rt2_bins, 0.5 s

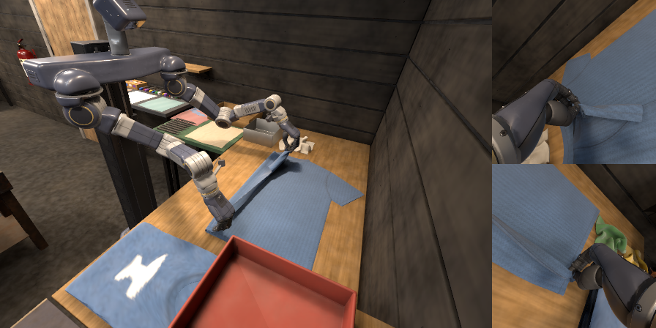R 565 -155 860, -24 0 -97, 97 0 -24, 0, tips 10 54 118, 19 56 126, 4 60 128, -12 50 122, -28 52 109. L 641 351 931, 2 0 -100, -100 0 -2, 0, tips 19 -50 120, 23 -59 126, 4 -51 124, -12 -49 122, -27 -51 109. Base. Camera 870 -606 1469, -36 75 -55, 89 46 5

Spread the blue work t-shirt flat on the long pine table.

0 141 128 117 129 139 128 254 128 128 128 128 128 128 128 128 128 128 128 128 128 128 128 164 128 91 128 128 128 255 128 128 128 128 128 128 128 128 128 128 128 128 128 128 128 128 128 128
